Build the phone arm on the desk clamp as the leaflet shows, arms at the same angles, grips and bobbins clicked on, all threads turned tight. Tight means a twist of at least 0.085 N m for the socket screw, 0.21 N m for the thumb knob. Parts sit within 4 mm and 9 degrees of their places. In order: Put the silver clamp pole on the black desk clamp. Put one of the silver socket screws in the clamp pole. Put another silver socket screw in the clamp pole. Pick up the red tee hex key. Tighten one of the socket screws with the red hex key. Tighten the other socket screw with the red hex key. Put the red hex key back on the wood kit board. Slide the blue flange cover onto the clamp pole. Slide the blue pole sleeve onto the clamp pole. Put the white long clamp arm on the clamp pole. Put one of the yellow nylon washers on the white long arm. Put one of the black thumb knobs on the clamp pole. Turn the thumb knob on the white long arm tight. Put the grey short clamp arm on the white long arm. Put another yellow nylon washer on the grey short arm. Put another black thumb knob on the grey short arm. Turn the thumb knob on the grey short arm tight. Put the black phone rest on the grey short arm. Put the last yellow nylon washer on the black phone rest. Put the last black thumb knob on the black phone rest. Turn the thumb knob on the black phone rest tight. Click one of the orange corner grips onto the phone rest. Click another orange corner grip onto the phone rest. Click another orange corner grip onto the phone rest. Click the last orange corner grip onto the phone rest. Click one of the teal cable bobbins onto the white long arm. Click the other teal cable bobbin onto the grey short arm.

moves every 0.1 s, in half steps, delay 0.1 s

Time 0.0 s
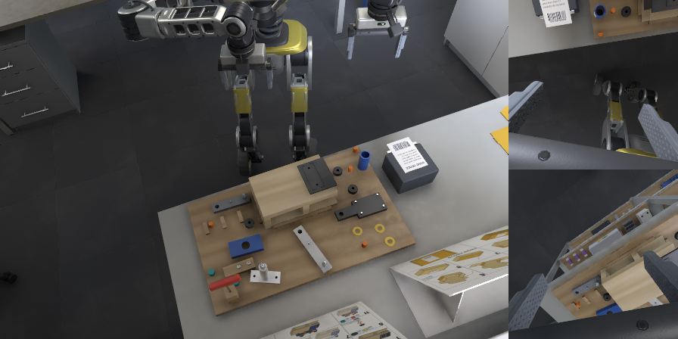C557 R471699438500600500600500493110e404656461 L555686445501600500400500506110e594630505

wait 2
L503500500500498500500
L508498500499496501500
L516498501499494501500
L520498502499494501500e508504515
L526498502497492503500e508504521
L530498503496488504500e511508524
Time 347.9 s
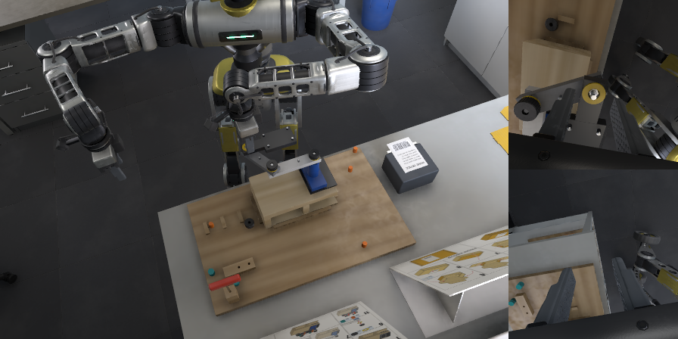C557 R386714383500600500458500591044e348668445 L470713400499600500468500595042e542658406

R586558482499402499500 L559458487500480500500
R586558482500402500500e539514444 L583476482500474500500
R586560482500404500500e544512445 L600490479501468499500
R584560481500404500500 L607500477501464499500
R584558481499402499500 L608504476499462499500e582512550
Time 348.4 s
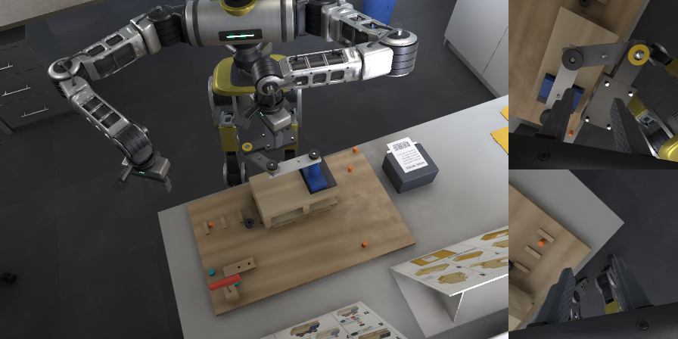C557 R409731378500600501403500523044e357671431 L490705396499600500447499585042e557655413

R584558481500402497500 L610500474499462499500e578508554
R583560482500402500500 L610500477500464500500e569516555
R584558481500402500500 L608504476501464499500e561514555
R584558481499404499500 L610504474501462499500
R583560482499404499500 L610500474499462499500
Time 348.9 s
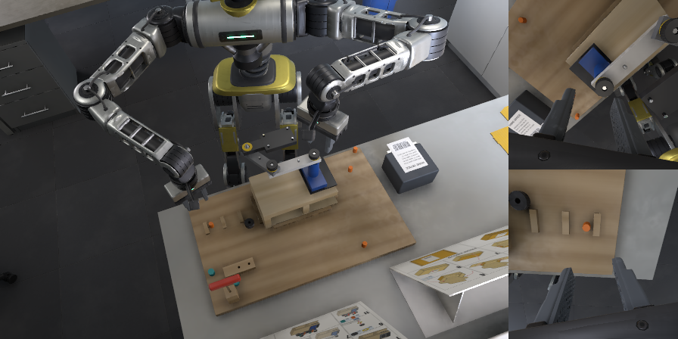C557 R432746373499600501423500436044e374678417 L520706389500600500421500561042e578659427

R583558482499402499500 L610502477499462499500
R584558481499404499500 L608502476500464497500
R573556484500416500500 L604502477501466499500
R559552487500430500500 L594502479500468500500
R539540490499452499500 L572502485499476499500
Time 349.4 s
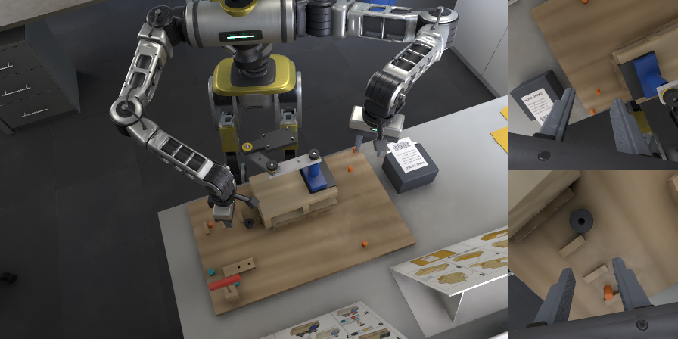C557 R453762368499600501496501400044e395688409 L549706383500600500405500531042e588664440

R524528495499472499500 L548500490499484499500
R510516498 L522500494
L508500497500496500500
R499500499
R499500499500500500500
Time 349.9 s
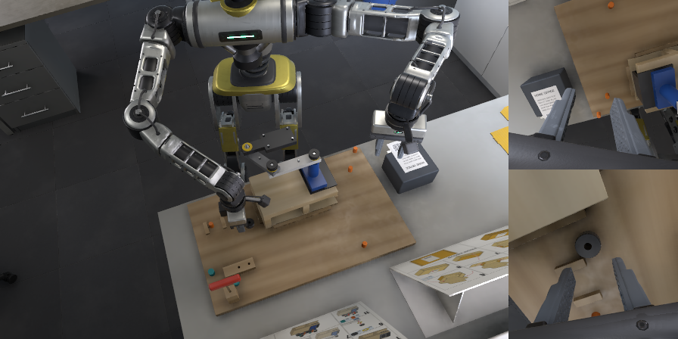C557 R458767367500600500515500401044e402692408 L558706381500600500402500520042e590666443

hold
hold
R509502503
R520506505
R528514505
R528520505499500499500
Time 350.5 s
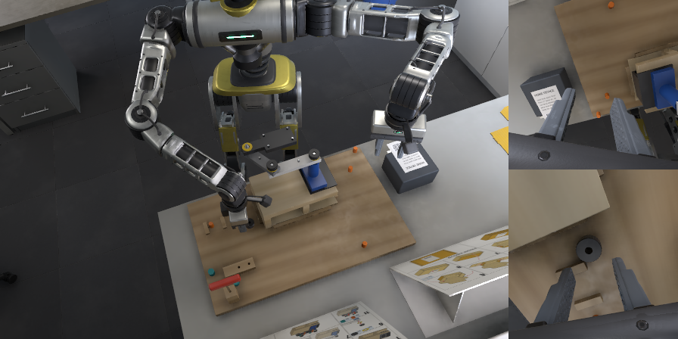C557 R459768367500600500515500401044e404692408 L558706381500600500402500520042e590666443

R520520502
R510518501
R503512500
hold
hold
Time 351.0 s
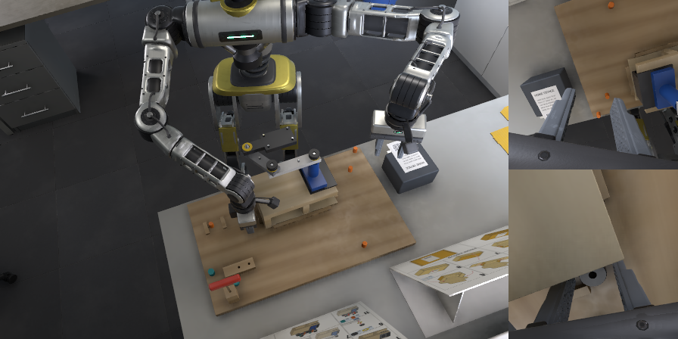C557 R464773368500600500515500401044e408695408 L558706381500600500402500520042e590666443

R501500501500500500496
hold
R500500500500500500496
hold
R500500500500500500496
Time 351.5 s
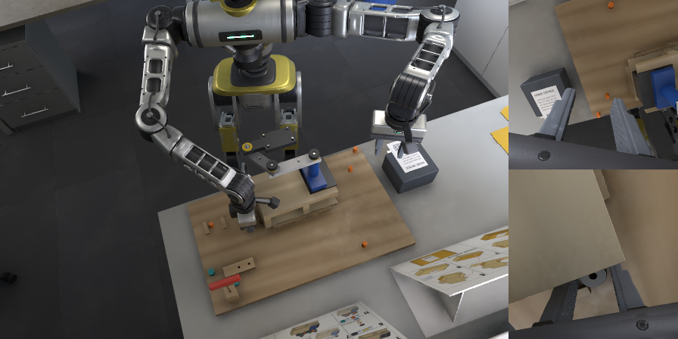C557 R464773368500600500515500401036e409695408 L558706381500600500402500520042e590666443

hold
R500500500500500500496
hold
R500500500500500500496
hold
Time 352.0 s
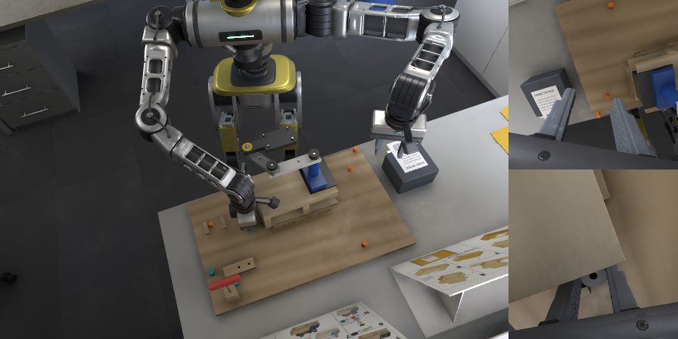C557 R464773368500600500515500401028e408695408 L558706381500600500402500520042e590666443

R500500500500500500496
hold
R500500500500500500505
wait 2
R500488500
R500470500
R500444500
R500424500
R499408501501498501500
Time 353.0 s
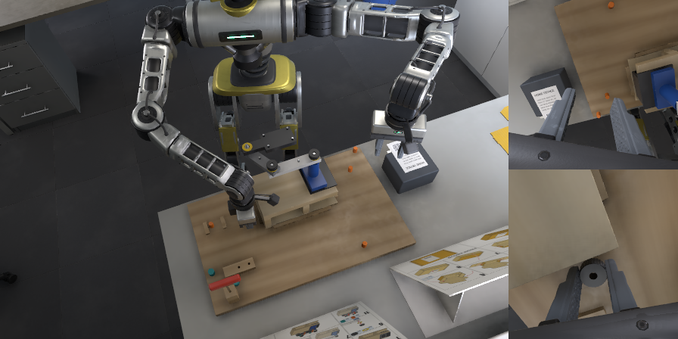C557 R464768368500600500515500401028e407691408 L558706381500600500402500520042e590666443

R499398504501492501500
R502396516500476500500
R504400528500458500500
R506406544501438501500
R507410556501420501500
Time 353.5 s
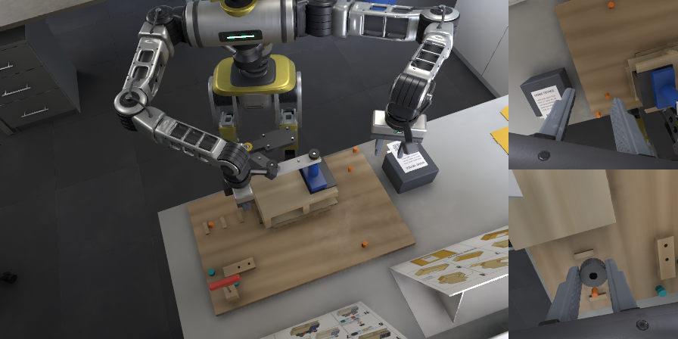C557 R464740371500600499532499405028e401678407 L558706381500600500402500520042e590666443

R507414562500410500500
R508414565501406499500
R508414565501404501500
R509416563501406501500
R509430558501416501500
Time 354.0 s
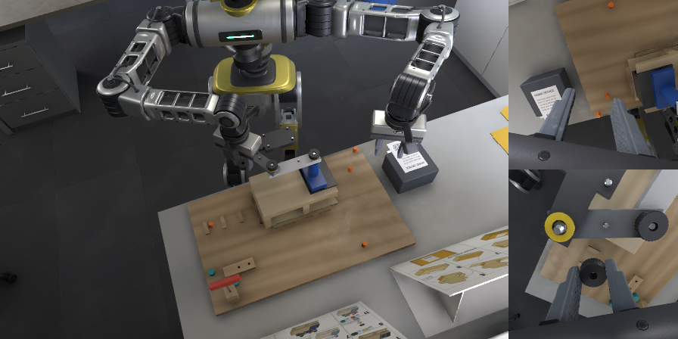C557 R466716388501600499591499459028e397666408 L558706381500600500402500520042e590666443

R507446548501430501500e504472504
R505470532501452501500e503482503
R503490520501472499500e501494501
R500500508501488499500 Le500492503
hold
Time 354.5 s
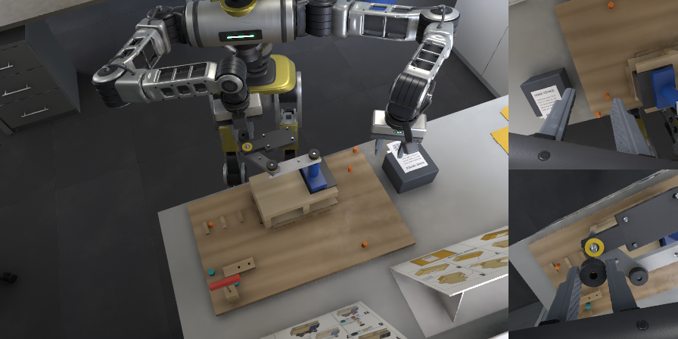C557 R468704399500600500599500513028e397660409 L558706381500600500402500520042e590666443

R500500500500500500500
hold
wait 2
R503502503
R503506506
R502518507499500501500
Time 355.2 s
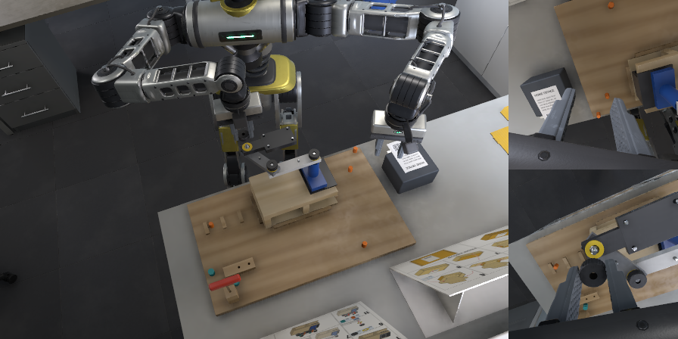C557 R468704399500600500599500515028e397660409 L558706381500600500402500520042e590665443

R502528507
R502534504
R500536500
R500530500
R500522500
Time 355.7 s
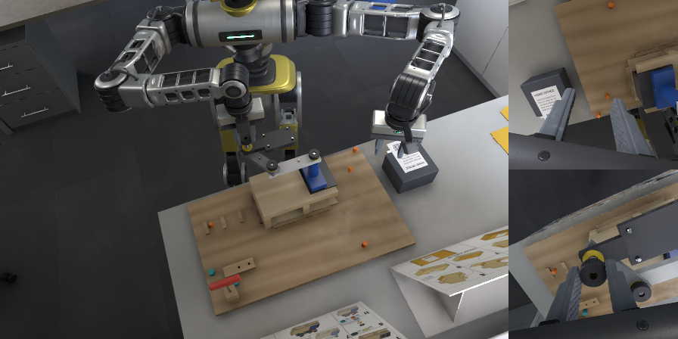C557 R469711400500600500599500515028e397663408 L558706381500600500402500520042e590665443

R500512500
R500508500
hold
hold
hold
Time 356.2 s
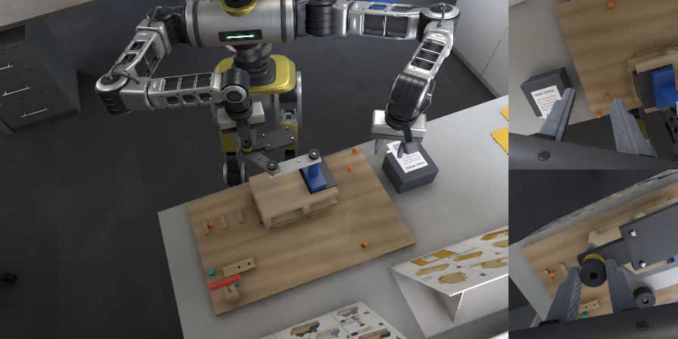C557 R468714400500600499599500515028e397665408 L558706381500600500402500520042e590665443

hold
R501500501501546499492
R501500501500594500500
R501500501500612500500
R503500500500612500500
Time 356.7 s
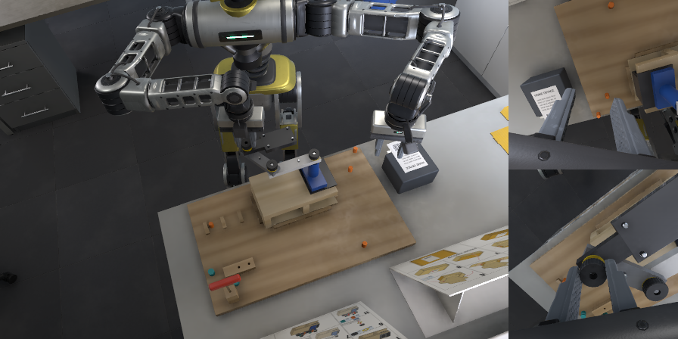C557 R468715400500600500598500481028e397665408 L558706381500600500402500520042e590665443

R503500500501614499500
R503498500500614500500e500482503
R503498500500614500500 L500500500
R501498499500614500500
R503498497500614500500
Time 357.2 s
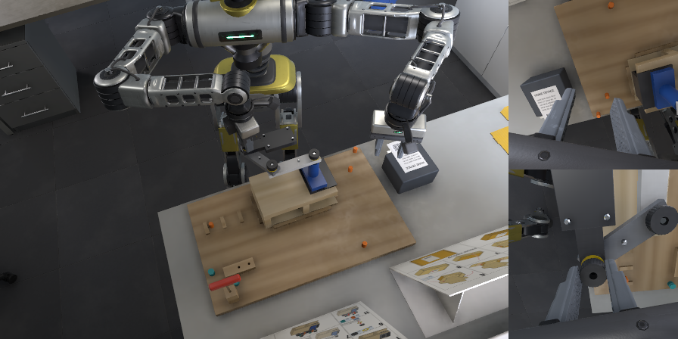C557 R469715400499600500542500409028e397661409 L557706381500600500402500520042e590665443

R503498497500614500500
R503498497500614500500
R500498497500614500500
R500498497499614499500e499474507
R500498497500614500500
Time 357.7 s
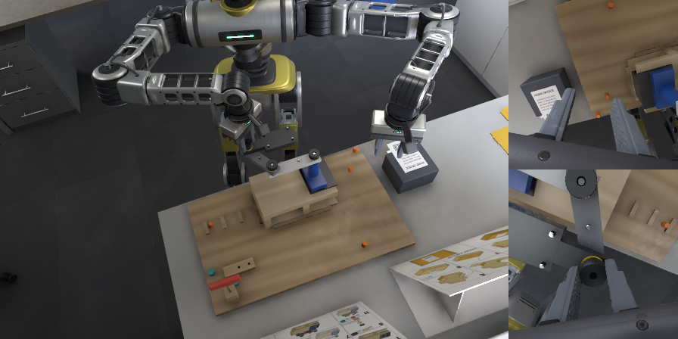C557 R468715400500600501433500426028e397658409 L557706381500600500402500520042e590665443

R500498497500614500500
R500498497500614500500
R500498497500614500500
R499498499499614501500
R499498499499614501500
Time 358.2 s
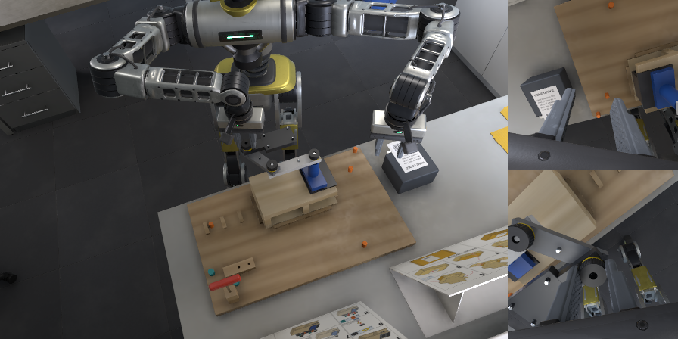C557 R468715400500600501403500522028e397653411 L557706381500600500402500520042e590665443

R499498499500614500500
R497498500499614501500
R497498500499606501510
R497498500500572500508
R497498500500534500500
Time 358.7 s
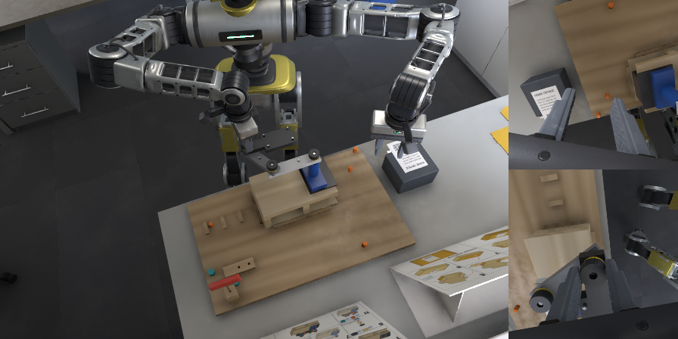C557 R468715400501600500470500595028e398647413 L558706381500600500402500520042e590665443

R500500500500512500500
hold
R500500500
hold
hold
hold
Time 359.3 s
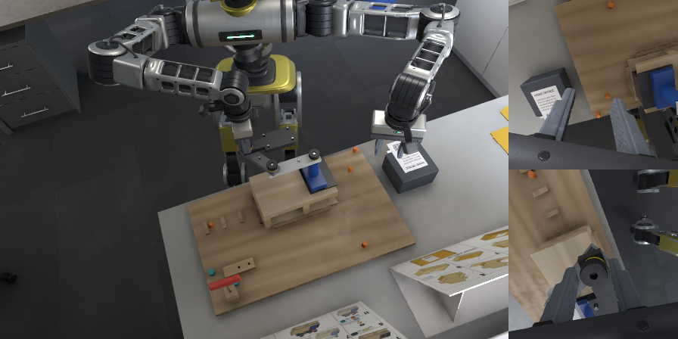C557 R468715400501600500486500599036e398646413 L557706381500600500402500520042e590665443

R500500500499454501500
R500500500499408501500
R500502500500390500500e497516494
R500502500500388500500
R500500500499388501500
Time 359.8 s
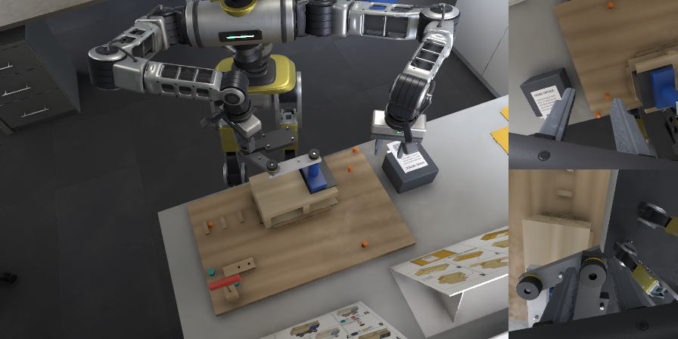C557 R468715400501600500437501578036e398649412 L557706381500600500402500520042e590665443

R500500500499388501500
R500500500500388500500
R501500499500388500500
R500500500500390500500
R500500500499390501500
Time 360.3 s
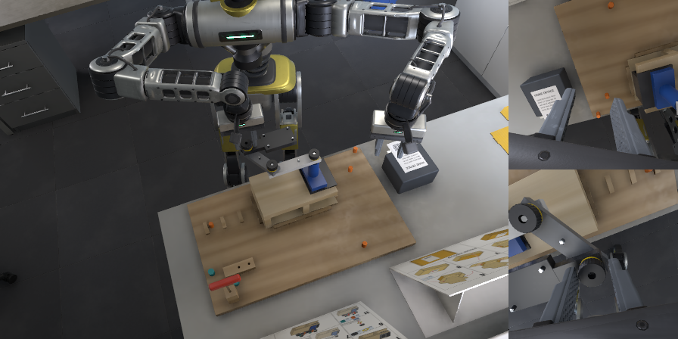C557 R468715400501600500403501474036e397655410 L557706381500600500402500520042e590665443

R500502500499388501500
R503500500500388500500
R500500500500390500500
R500500500500390500500e499508499
R500502500500388500500
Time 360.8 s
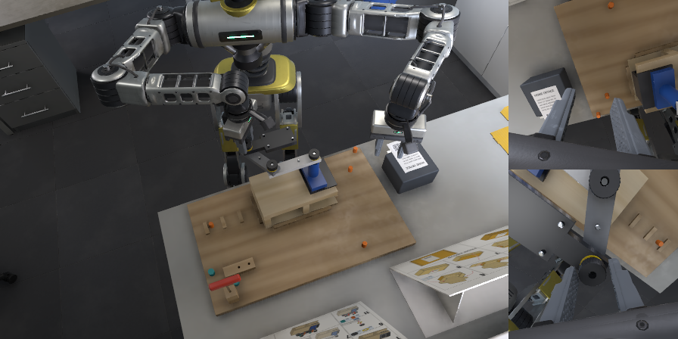C557 R468715400501600500473500404036e396660409 L557706381500600500402500520042e590665443

R500500500500388500500
R500500500500388500500
R500500500500388500500
R500500500500388500500
R500500500500390500500
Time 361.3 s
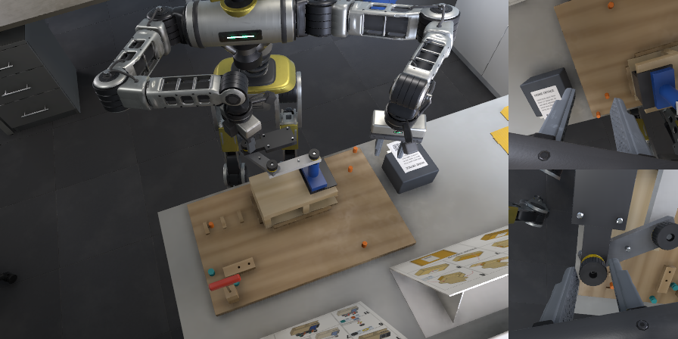C557 R468715400501600500570499428036e396663409 L557706381500600500402500520042e590665443

R500500500500390500500
R500500500500388500500
R500502500500388500500e504504498
R500502500500388500500
R500500500499390501500
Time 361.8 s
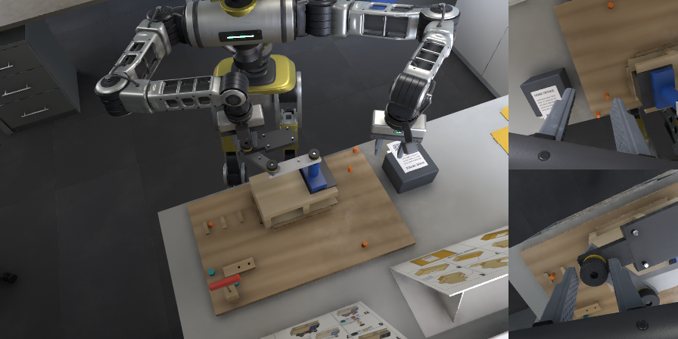C557 R468716400500600501597499524036e397666408 L557706381500600500402500520042e590665443

R500500500499390501500
R501500501500388500500
R500500500500394500492
R500500500500428500500
R500500500500474500492
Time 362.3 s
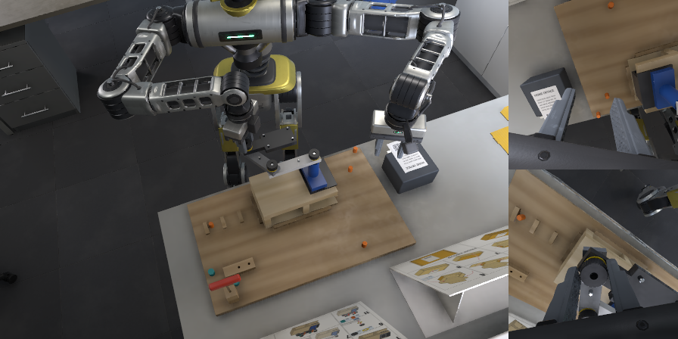C557 R468716400500600500540500592031e397669408 L557706381500600500402500520042e590664443

R500500500500536500500
R500500500500584500500
R500500500500606500492
R501500499500612500500e501486501
R501500499500612500500
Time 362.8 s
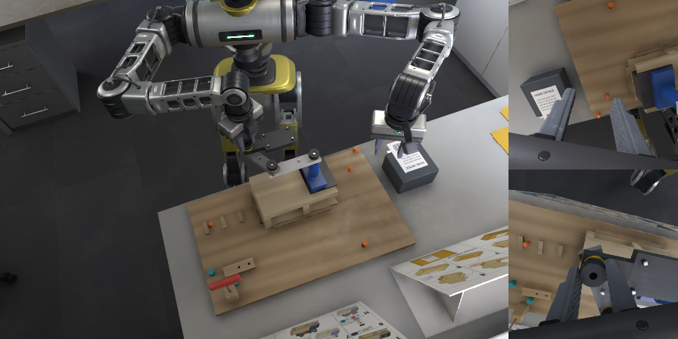C557 R468716400500600500571500570028e397668408 L558706381500600500402500520042e590664443

R501500499500610500500
R500500500500610500500
R500500500500612500500
R499500499500612500500
R499500499500610500500e497484503
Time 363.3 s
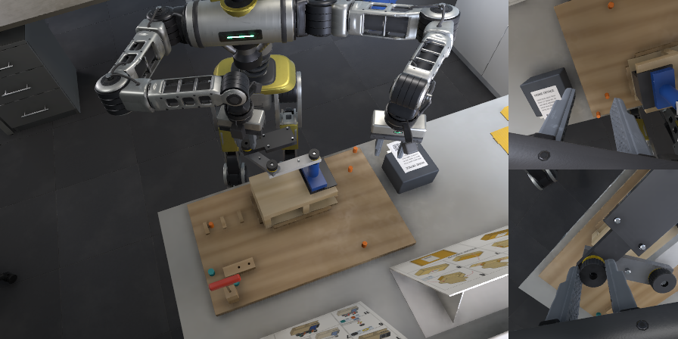C557 R468716400500600501593500464028e397665408 L558706381500600500402500520042e590665443

R499500499500610500500
R499500499500612500500
R499500499500612500500
R499500499500612500500
R499500499500610500500
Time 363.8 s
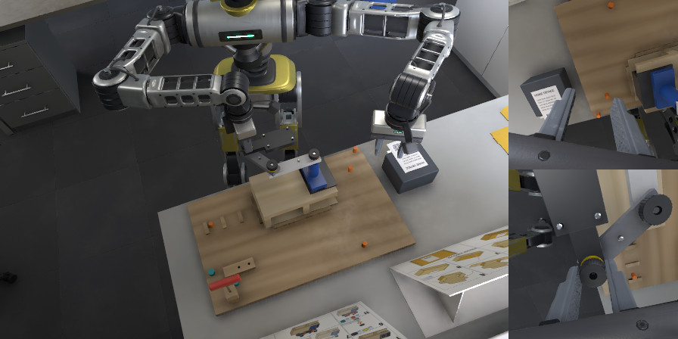C557 R468716400501600500517500401028e396662409 L558706381500600500402500520042e590664443

R499500499500610500500e502480504
R499500499500612500500
R500500500500612500500
R500500500500610500500
R500500500500610500500
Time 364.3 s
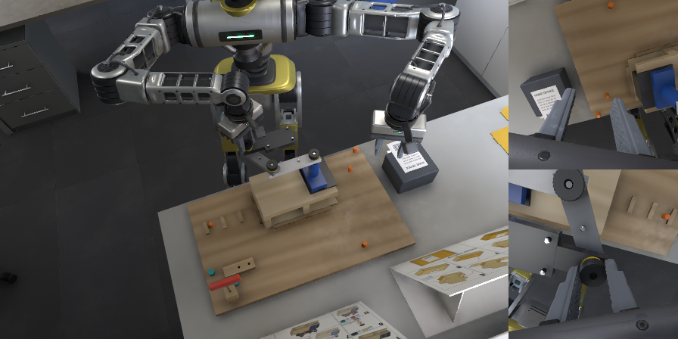C557 R468716400501600500424500435028e397658410 L557706381500600500402500520042e590665443

R500500500500610500500
R500500500500612500500
R500500500500612500500
R500500500500610500500e504476507
R500500500500610500500
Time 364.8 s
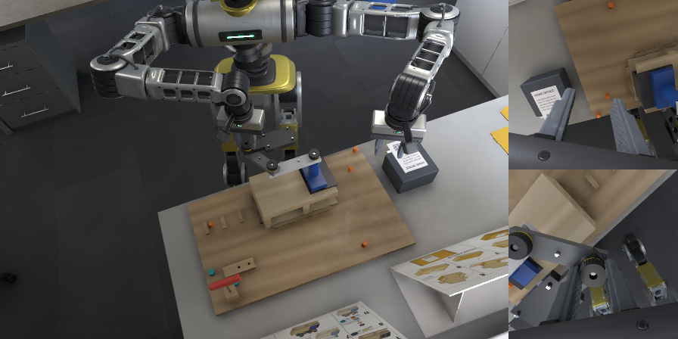C557 R468716400500600500402500522028e397654411 L557706381500600500402500520042e590665443

R500500500500610500500
R500500500500612500500
R500500500500604500510
R500500500500570500508
R500500500500534500500
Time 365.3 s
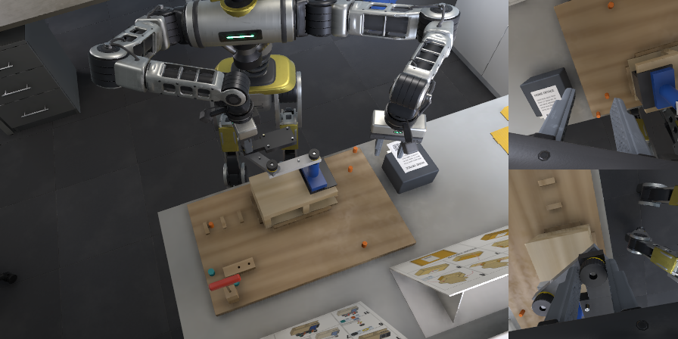C557 R468716400500600500473500596037e399648412 L557706381500600500402500520042e590665443

R500500500500512500500
hold
hold
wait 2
R500502500500454500500
R500502500500408500500
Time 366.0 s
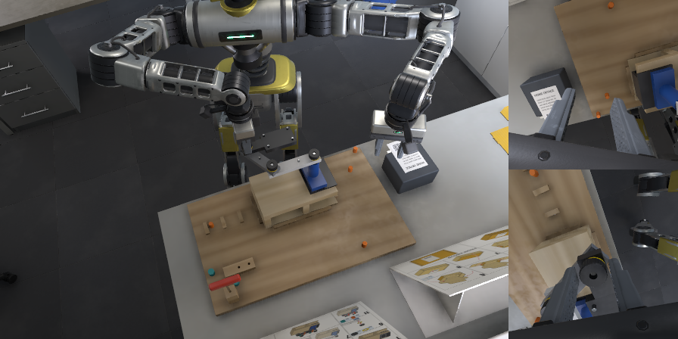C557 R468716400500600500478500598036e399647413 L557706381500600500402500520042e590665443

R500500500501390501500
R500498500501390501500
R500500500500390500500
R500502500500390500500e496514496
R500500500500390500500
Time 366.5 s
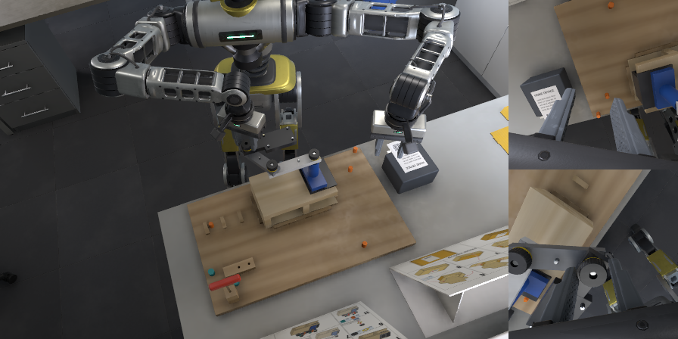C557 R468716400499600500406500533036e398653411 L557706381500600500402500520042e590665443

R500500500500388500500
R500500500500388500500
R500500500500390500500
R500500500500390500500
R500500500500390500500
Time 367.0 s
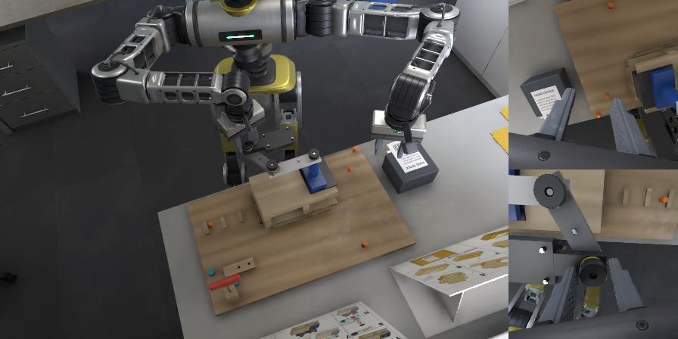C557 R468716400500600499417499444036e397657410 L557706381500600500402500520042e590665443

R500500500501390499500
R500500500500388500500
R500500500500388500500e501508499
R500500500500390500500
R500500500500390500500
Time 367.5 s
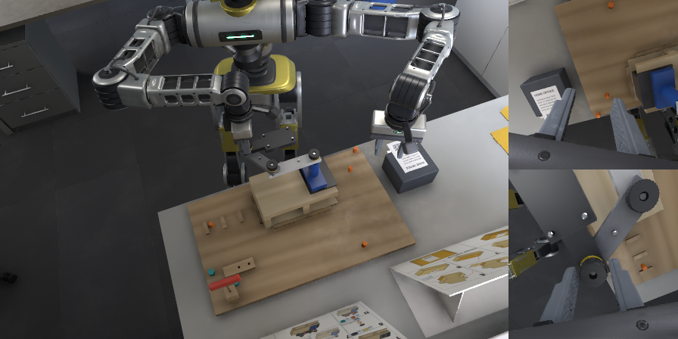C557 R468716400500600500516500401036e397661409 L558706381500600500402500520042e590665443

R500500500501390501500
R500500500500390500500
R500500500500390500500
R500500500500388500500
R501500499500388500500
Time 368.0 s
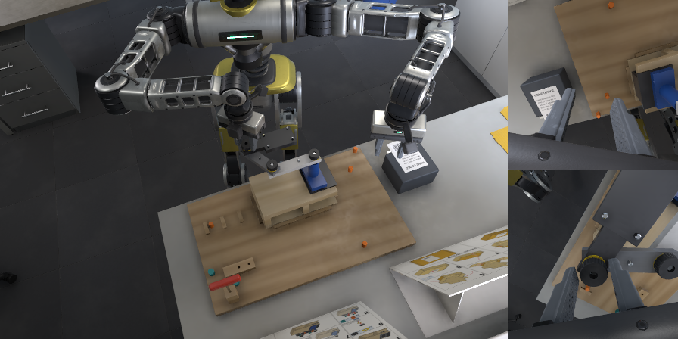C557 R468716400500600500593500463036e397665408 L557706381500600500402500520042e590665443

R500502500500390500500
R500500500500390500500e500500500
R500500500500390500500
R500500500500390500500
R500500500500388500500
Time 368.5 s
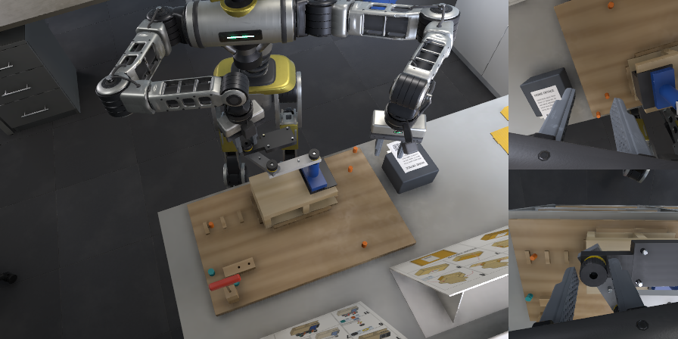C557 R468716400500600500579500561036e397667408 L557706381500600500402500520042e590665443

R500500500500394500492
R500500500500430500500
R500500500499474501492
R500500500499534501500
R500500500500584500500
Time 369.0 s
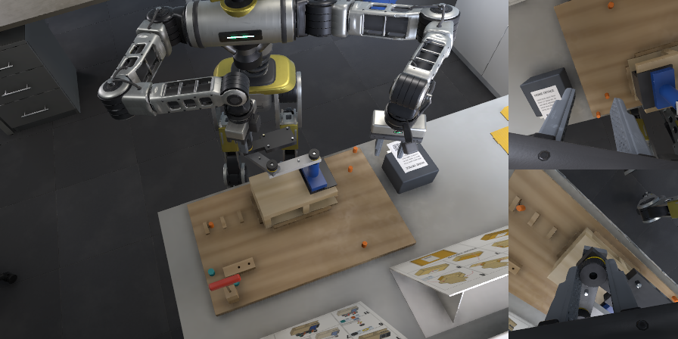C557 R468716400500600500529500596029e397669408 L557706381500600500402500520042e590665443

R500500500500608500500
R500500500500612500500
R500500500500610500500
R500500500500610500500
R500500500500612500500e497482503
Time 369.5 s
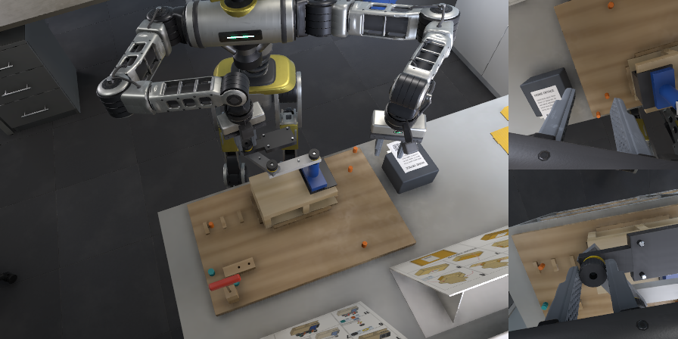C557 R468716400500600500597500526029e397667408 L557706381500600500402500520042e590665443

R500500500500612500500
R500500500500610500500
R500500500500610500500
R500500500500610500500
R500500500500612500500
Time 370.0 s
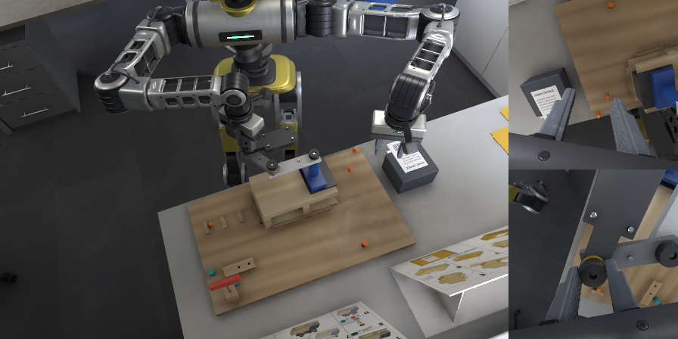C557 R468716400500600500571500430029e397664408 L557706381500600500402500520042e590665443

R500500500500612500500
R500500500500610500500
R500500500500610500500
R500500500500612500500
R500500500500612500500e502478504
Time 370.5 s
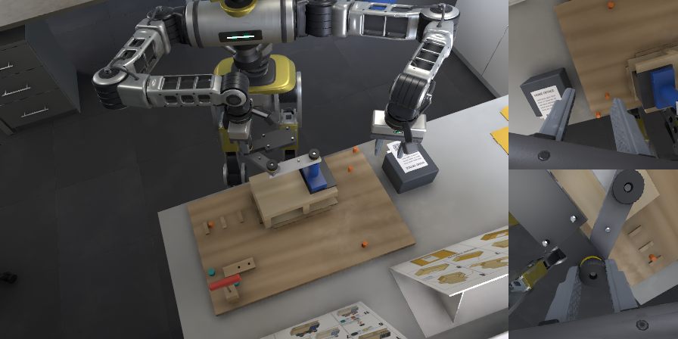C557 R468716400501600500476500403029e397661409 L557706381500600500402500520042e590665443

R500500500500610500500
R500500500500610500500
R500500500500610500500
R500500500500612500500
R500500500500612500500
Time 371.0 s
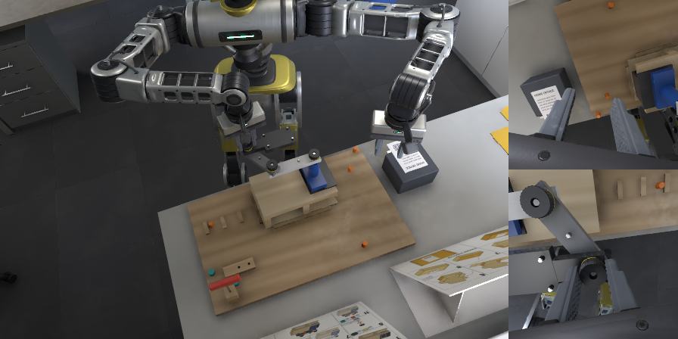C557 R468716400500600500408500461029e397657410 L557706381500600500402500520042e590665443

R500500500500610500500
R500500500500610500500
R500500500500612500500
R500500500500612500500e506474508
R500502500500610500500
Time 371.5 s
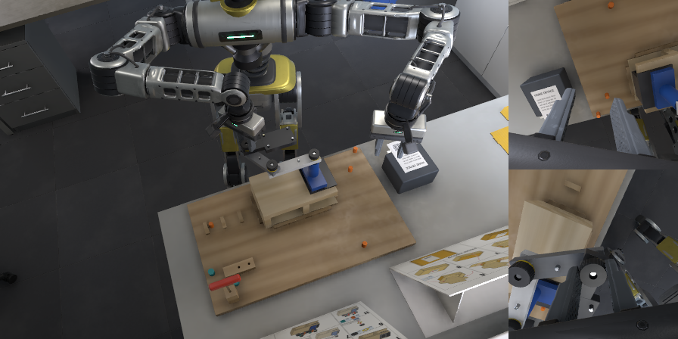C557 R468716400500600500426500567029e398652411 L557706381500600500402500520042e590665443

R500502500500604500510
R500500500500570500507
R500500500500534500500
R500500500500512500500
hold
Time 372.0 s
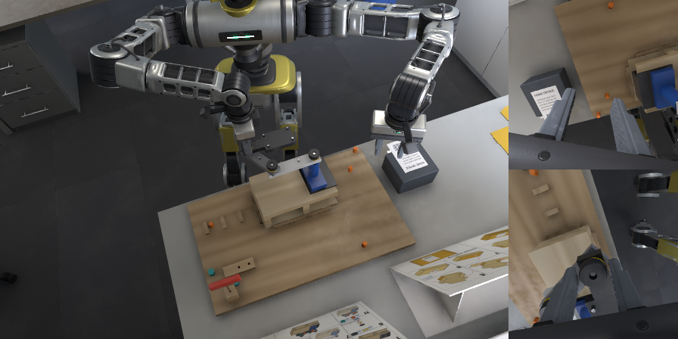C557 R468716400500600500482500598036e399648413 L558706381500600500402500520042e590665443

hold
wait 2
R500500500500454500500
R500500500500408500500
R499500499500390500500
R500500500500390500500
